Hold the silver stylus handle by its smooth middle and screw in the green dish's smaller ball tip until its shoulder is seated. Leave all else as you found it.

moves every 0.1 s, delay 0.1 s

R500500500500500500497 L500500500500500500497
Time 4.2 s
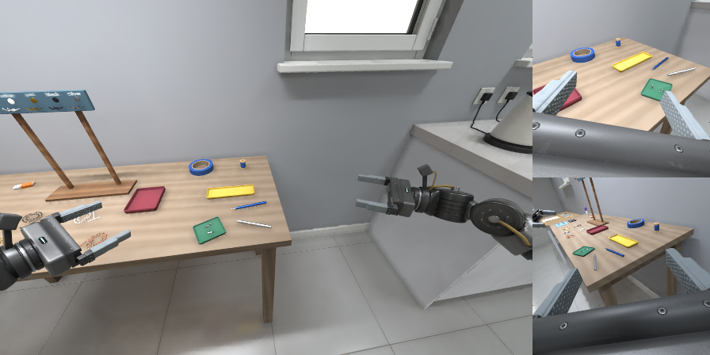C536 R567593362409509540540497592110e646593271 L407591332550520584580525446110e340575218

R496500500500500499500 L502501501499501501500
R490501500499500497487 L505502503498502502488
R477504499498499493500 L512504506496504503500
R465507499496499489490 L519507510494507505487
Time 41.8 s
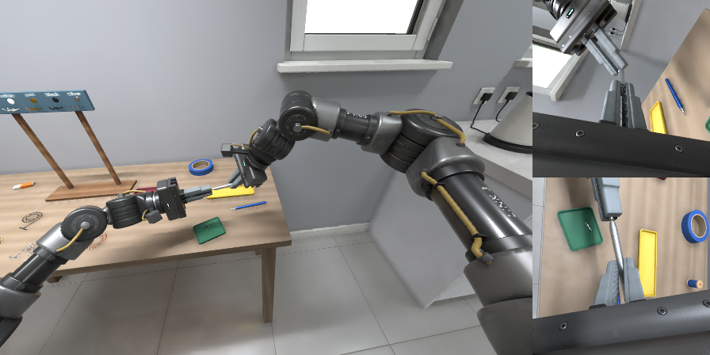C536 R473593367443579525466450580009e571542336 L458593361592499539502600497005e370606276

L500499500554500523500
L500500500557500524500e492487501
L500500500557500524500
L500500499557500524500
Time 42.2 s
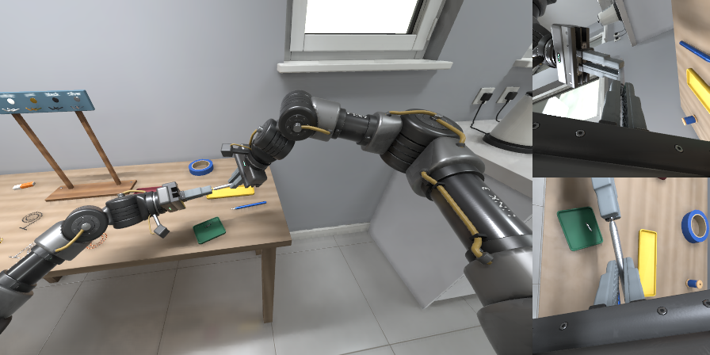C536 R473593367443579525466450580009e571542336 L458593361592499539475575561005e368602276

L500500499557499525500
L500500499557499525500
L500500500557500524500e493487501
L500500500557500524500
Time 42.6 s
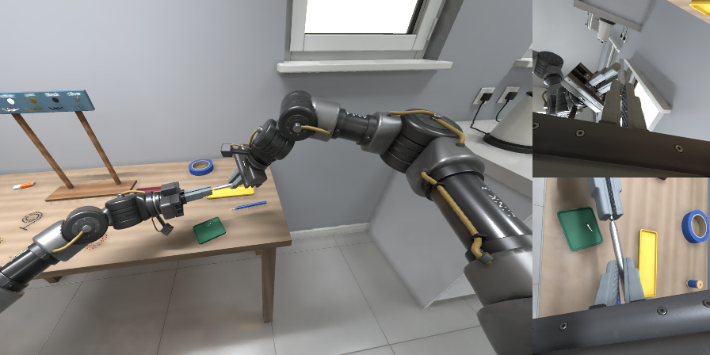C536 R473593367443579525466450580009e571542336 L458593361592500539461501592005e365598276

L500500500558500524500
L500500500557499524500
L500500500557499524500
L500500500557499525500
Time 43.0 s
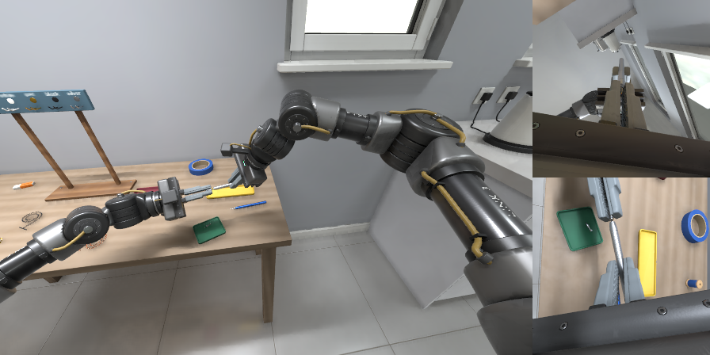C536 R473592367443578525466450580009e571542336 L458592361592499539473426562005e363593277

L500500500557499525500e496487502
L500500500557500524500
L500500500557500524500
L500500500558499525500
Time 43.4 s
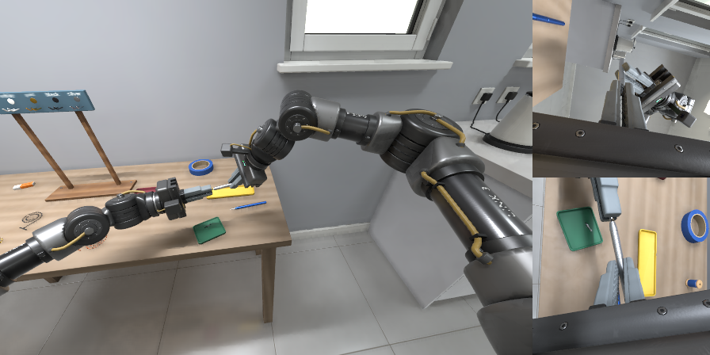C536 R473593367443578525466450580009e571542336 L459593361592499538503400491005e362589278

L500500500558499525500e497487503
L501500500557500524500
L501499500558500524500
L500499500557500524500
